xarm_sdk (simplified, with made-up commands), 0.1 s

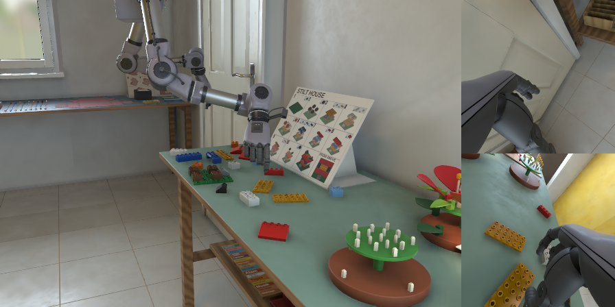R 359 -531 70, 1 1 -100, -22 -98 -1, 35, tips 15 12 113, 24 81 114, 5 43 75, -11 40 66, -27 38 59. L 217 361 152, -47 26 -85, -88 -3 48, 96, tips 15 12 123, 26 -105 124, 5 -106 125, -16 -106 122, -39 -101 104. Base. Camera 104 -1669 428, 13 96 -26, 99 -14 0
right.set_servo_cartesian([358.7, -531.4, 69.8, -179.5, -0.3, -12.5])
right.set_gripper_position(311)
right.move_thumb(15.3, 11.8, 113.1)
right.move_index(23.9, 80.7, 114.5)
right.move_middle(5.0, 43.1, 74.6)
right.move_ring(-11.3, 40.1, 66.4)
right.move_little(-27.1, 37.7, 59.1)
left.set_servo_cartesian([216.6, 361.1, 152.1, 150.6, 13.9, -96.0])
left.set_gripper_position(850)
left.move_thumb(15.0, 12.0, 123.1)
left.move_index(25.9, -105.4, 124.4)
left.move_middle(5.0, -106.2, 125.3)
left.move_ring(-16.1, -106.3, 121.7)
left.move_little(-39.4, -100.6, 104.0)
base.move(0.0, 0.0, 0.0)

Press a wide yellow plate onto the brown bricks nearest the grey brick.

right.set_servo_cartesian([360.7, -534.8, 71.6, -179.8, -0.3, -12.5])
right.set_gripper_position(308)
right.move_thumb(15.4, 11.8, 113.3)
right.move_index(23.7, 80.8, 114.4)
right.move_middle(5.0, 43.0, 74.5)
right.move_ring(-11.4, 40.3, 66.1)
right.move_little(-27.2, 38.0, 58.6)
left.set_servo_cartesian([218.0, 358.0, 151.6, 150.6, 13.7, -96.0])
left.move_little(-39.7, -102.0, 103.2)
base.move(14.7, -25.7, -0.1)
